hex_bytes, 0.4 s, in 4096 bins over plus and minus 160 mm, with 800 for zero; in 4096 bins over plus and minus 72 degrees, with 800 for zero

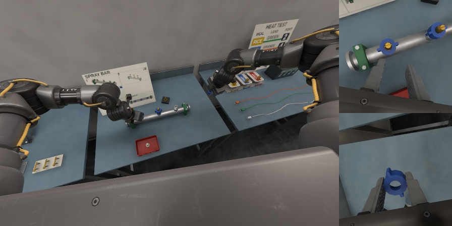R 271 552 531, 1 93 38, 37 35 -86, 35. L -185 578 351, 11 90 42, 97 -1 -25, 37. Base. Head -8 57. Camera 735, 0 84 55, 100 0 0

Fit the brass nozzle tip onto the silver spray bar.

800800800800800800C50A9869478C8517FA75AA2A800800800800800
